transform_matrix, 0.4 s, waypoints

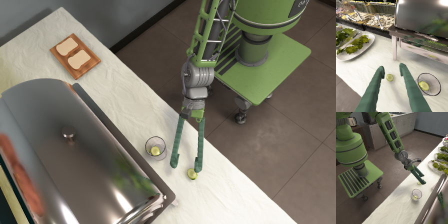R 330 -805 123, 38 -57 -73, -81 -59 5, 60. Camera 507 -902 927, -41 21 -89, 66 74 -14
matrix: 0.453 -0.808 0.375 0.330 -0.571 -0.587 -0.574 -0.805 0.684 0.046 -0.728 0.123; gripper: 0.060

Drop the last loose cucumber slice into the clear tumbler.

matrix: 0.462 -0.610 0.644 0.343 -0.365 -0.793 -0.489 -0.799 0.809 -0.009 -0.588 0.072
